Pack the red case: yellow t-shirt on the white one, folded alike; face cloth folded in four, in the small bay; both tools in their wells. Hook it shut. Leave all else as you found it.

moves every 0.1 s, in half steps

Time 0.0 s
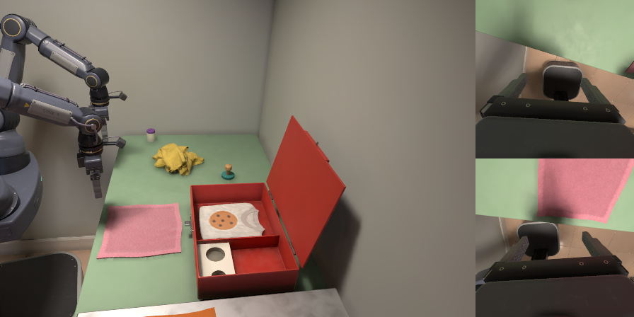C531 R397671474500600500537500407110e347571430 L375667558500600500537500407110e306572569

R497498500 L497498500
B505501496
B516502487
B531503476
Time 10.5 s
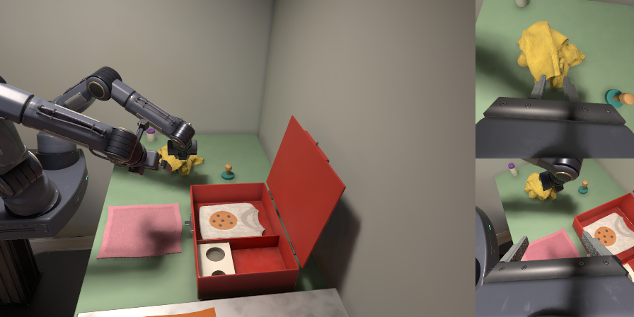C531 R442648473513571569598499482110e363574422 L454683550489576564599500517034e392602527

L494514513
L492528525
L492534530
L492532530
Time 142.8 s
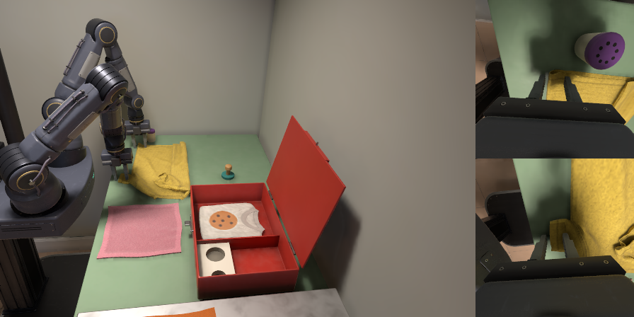C531 R395704534506600501598494517026e410587485 L397705603505600500598495517038e374573585

R504502498500500500490 L506500500500500500487
R504502498 L506500500
R504502498499500502496 L504500498500500500494
R504502498 L504500498
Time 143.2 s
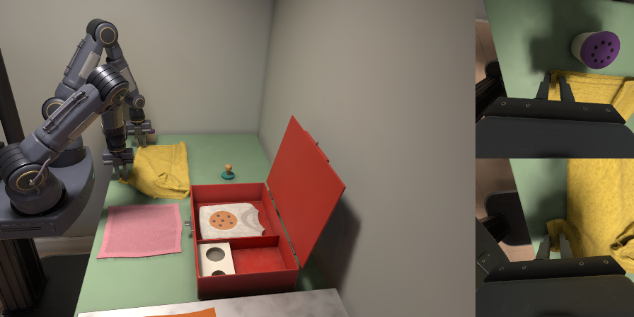C531 R396704534506600500598494517018e411587485 L398705603506600500598494517019e374573584

R503504497502500501496 L504500498502500501495
R503504497 L503500500
R503502497500500500496 L503500500500500500496
R504502498 L504500498
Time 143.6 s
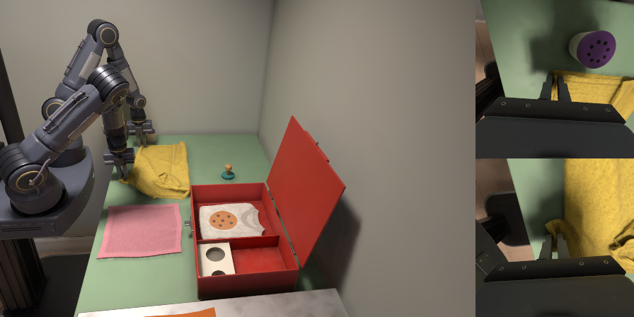C531 R397704534506600501598494517009e411587484 L399705603505600501598495517010e375573584

R503504497500500500497 L504500498500500500497
R503504497 L504500498
R503504497499500502504 L503500500
L503500500
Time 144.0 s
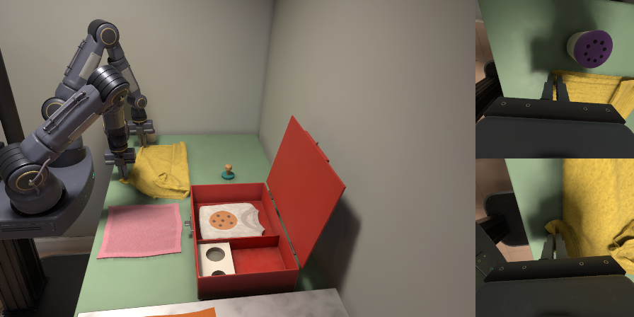C531 R398704534505600501598494517005e412588484 L400705603505600501598495517006e376573584

hold
hold
R500504497500500500495
hold
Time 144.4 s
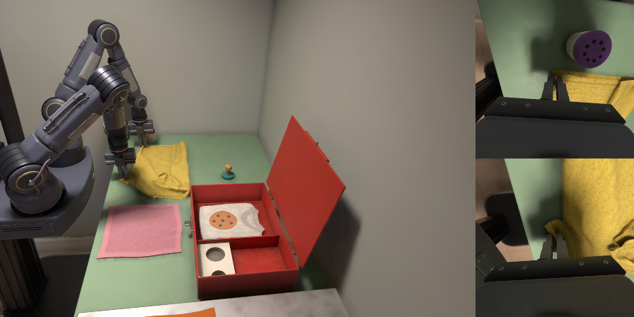C531 R398704534505600501598495517006e412588484 L400705603505600501598495517006e376573584

hold
hold
R498504496
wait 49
R498502496
R501492493 L501494498
R505480491499500504500 L504488498500500503500
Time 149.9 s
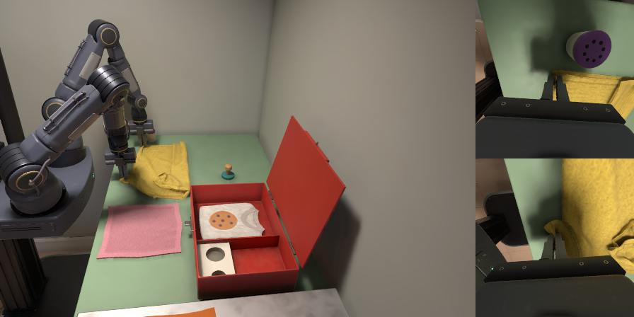C531 R398704534505600501598495517003e412587483 L401704603505600501598495517005e376573583

R506472490 L507486498499500504495
R506470492500500503500 L506486500
R505470494499500504500 L503486500500500503500
R505470494 L506486500500500503500
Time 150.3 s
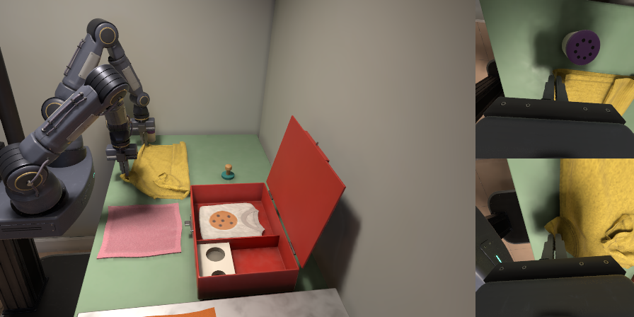C531 R400698533502600500599498517003e413585477 L402702603503600500599497517003e376572581

R508472491500500503500 L507486498499500504500
R506472492500500503500 L504488498
R502482494 L501492498
hold
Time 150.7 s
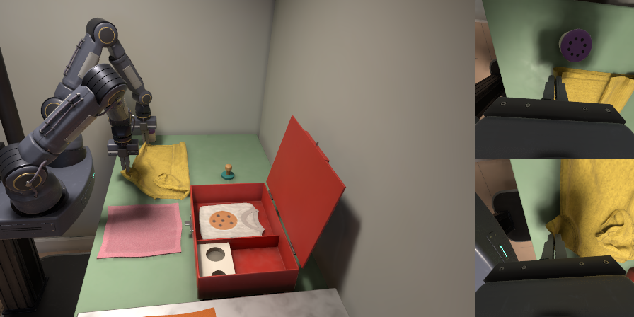C531 R401692532500600500599500517003e413583473 L403700603501600500599500517003e376571579

hold
hold
R514486502499500504500 L506494500500500503500
R531472503499500507500 L511490499500500506500
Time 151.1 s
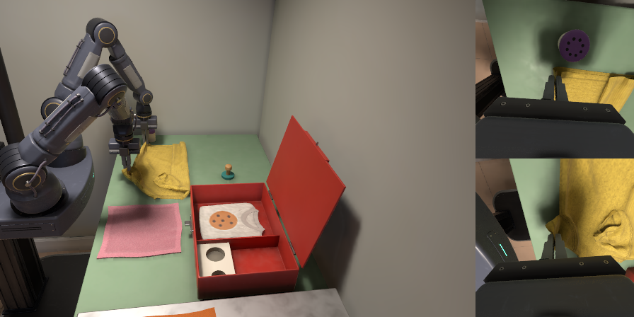C531 R403690532498600500599502517003e414584472 L404699604499600499599501517003e376571579

R539466504499500507500 L513488500500500506500
R537470506499500507500 L514488502500500506500
R539474507498500514500 L514492502497500513500
R543482505497500521500 L517496501495500522500
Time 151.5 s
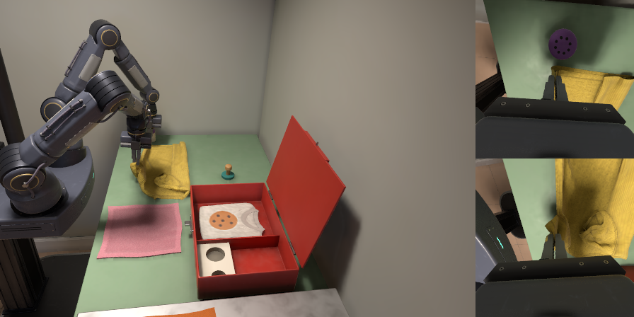C531 R411685533492600499598509517003e417586467 L407697604493600499598507517003e380572577

R543484505495500525500e539546491 L520496501496500526500
R544488506495500525500 L518496500497500529500
R546500508496500526500 L514500502495500530500
R547512506495500527500 L512504502494500529500
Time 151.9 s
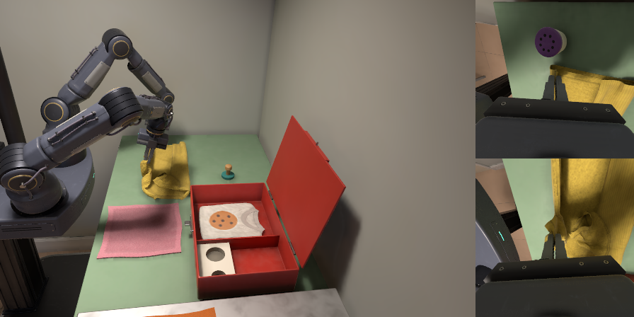C531 R423683535470595495594530516003e425596466 L412697605470595495594530516003e391579574

R549518507495500527500 L513506500494500529500
R549520507496500526500 L513504500497500529500
R544524506496500523500 L512504502496500526500
R540528505496500517500 L507504501496500523500
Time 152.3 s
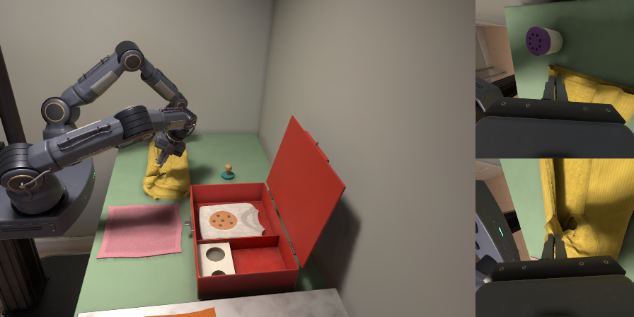C531 R433688537453588492587548515003e431611472 L415698606452587491586549515003e401590574

R537530506497500513500 L506504500496500520500
R537532506498500514500 L508504499496500520500
R531534503498500512500 L507506501497500519500
R526534504498500509500 L507506501499500517500
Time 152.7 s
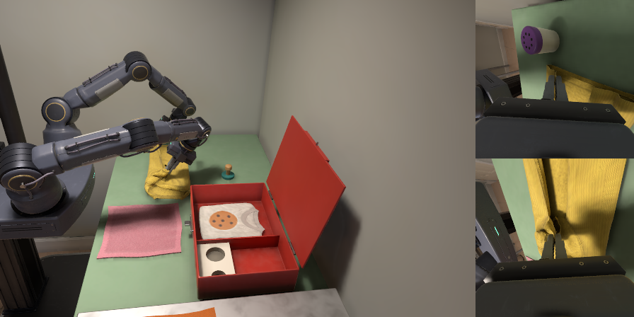C531 R440695538445583491582556514003e433624480 L416700606440580489578560514003e407599574

R512518502499500504500 L503504500499500510500
R501506498 L498500499499500504500
L497498497
hold
hold
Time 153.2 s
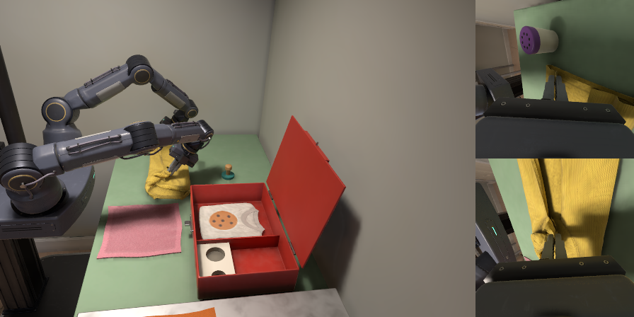C531 R442697539444582490581557514003e432627482 L417700606437577489575564513003e409602575

hold
hold
R498498499500500500510 L498498499500500500510
R498498499500500500506 L498498499500500500507
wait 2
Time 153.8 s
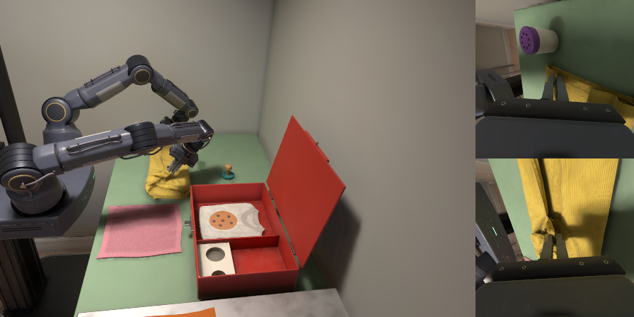C531 R442697539444582490581557514013e432627482 L417700606437577489576564513009e409602575

hold
L500498497500500500497
hold
L498498499500500500506
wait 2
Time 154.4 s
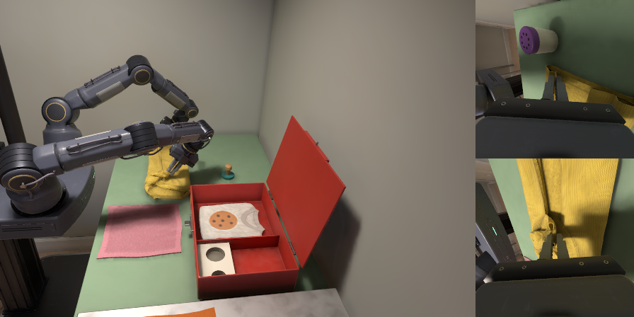C531 R442697539444582490581557514008e432628482 L417700606437577488575564513004e409603575

hold
hold
R500500497500500500509 L497498497501500498508
hold
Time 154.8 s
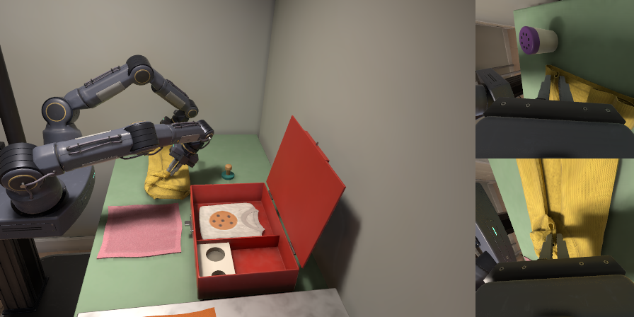C531 R442697539444582490581557514008e432628482 L417700606437577489576564513017e409602575

R497498497
hold
R498498499501500498509 L500498497500500500509
hold
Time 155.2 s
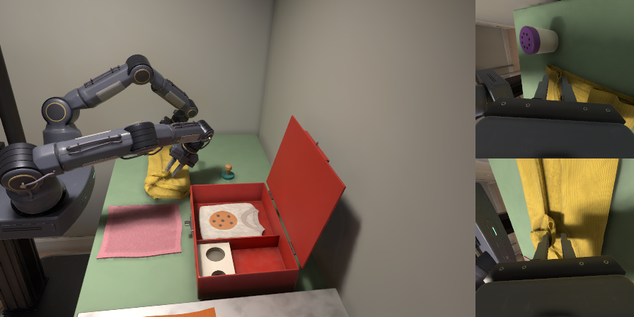C531 R442697539444582490581557514026e432627482 L417700606437577489576564513026e409602575

L498498499
hold
R500496497502500501504 L501496498500500500504
R506494500 L508492499
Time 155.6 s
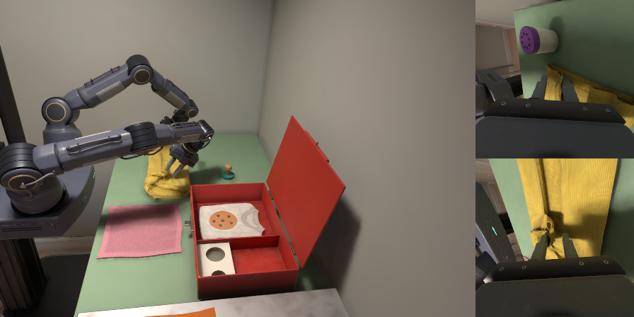C531 R442697539444582490581557514030e432627482 L417700606437577489576564513030e409602575

R513490500500500500506 L516490500500500500506
R513490500 L517490501
R513484498500500497507 L517484501501500496504
R513470498502500488500 L521470500502500488500
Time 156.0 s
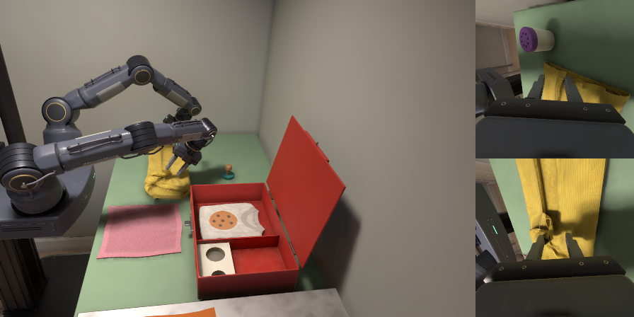C531 R446694539445583490582556514043e432628484 L422697607439578489577562513040e409603575

R511456496504500480507 L524460497504500480504
R510450495505500475500 L524454497504500477500
R507458495504500480500 L520462496504500480500
R503478497 L510480498
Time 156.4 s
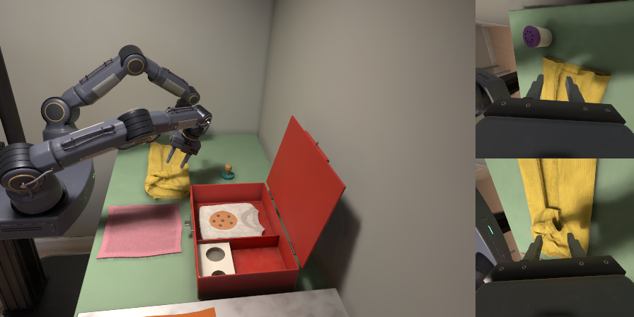C531 R448685539458590493589543515050e431616479 L426689606451587491585550515044e404593573

R501494498500500497500
hold
hold
R483486489502500488513 L503478484503500484504
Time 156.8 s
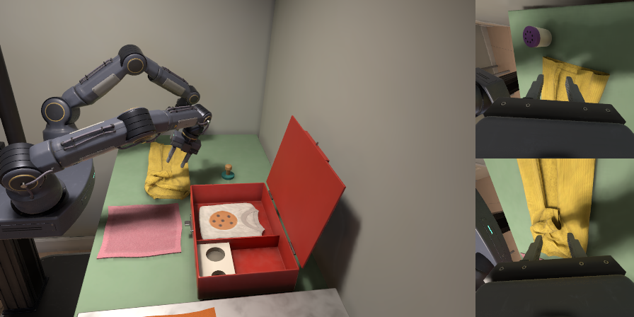C531 R448685539459591493590541515050e431615479 L427689606451587491586549515044e404593573

R471472478505500475525e493434444 L508458470505500470508
R465464473506500471500 L507446461506500465500
R468468473506500471537 L508450462507500467510
R468468476505500473500 L511450465506500465500
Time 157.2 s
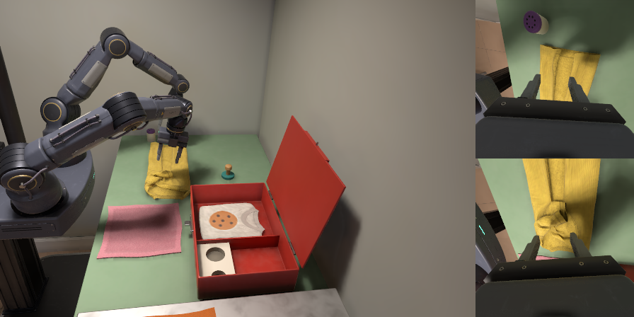C531 R441678534480598497596521517068e427599467 L429678599475597496595525516056e390577569

R467466474505500473539 L510450467506500465504
R467466474503500471500 L510448467506500465500
R468468476505500473500 L507450467506500468500
R479480485503500484500 L505468478504500480500
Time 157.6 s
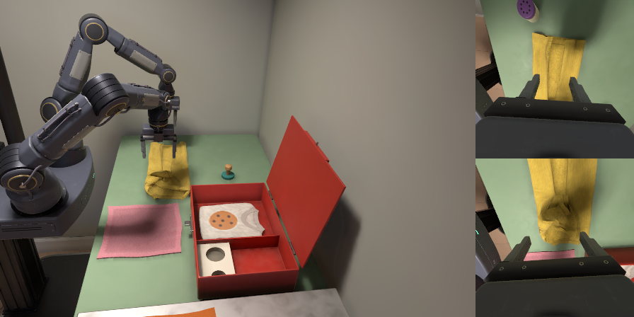C531 R435673529498600500599502517100e418585459 L431669593497600499599503517060e373566566

hold
R501500498
R501500498500500500500
hold
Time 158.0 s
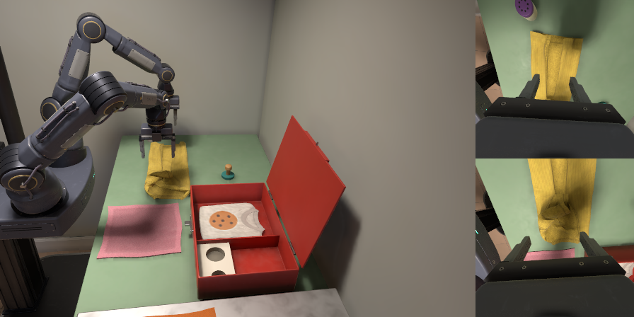C531 R435672528500600500599500517100e417584458 L432668592500600500599500517060e371565566

hold
hold
R498498499
R491508498500500500484
R483528496
